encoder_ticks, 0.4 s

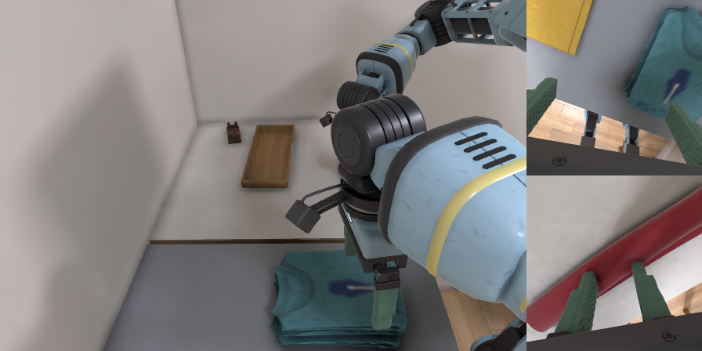R joints 52 79 -60 117 -111 72 -107, 346 -416 28, 0 0 -100, -57 -82 0, 36. L joints 108 26 -84 96 -90 95 -109, 483 92 229, 0 0 -100, 0 -100 0, 110. Torso joints 468. Base. Camera 621 465 656, -5 -83 -56, -99 11 -8
2637,2947,1370,3377,791,2865,831,36,3276,2342,1089,3144,1026,3134,802,110,468,0,0,2048

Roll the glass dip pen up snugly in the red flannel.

2600,3014,1360,3470,776,2826,884,36,3277,2342,1089,3144,1026,3134,802,110,468,0,0,2048
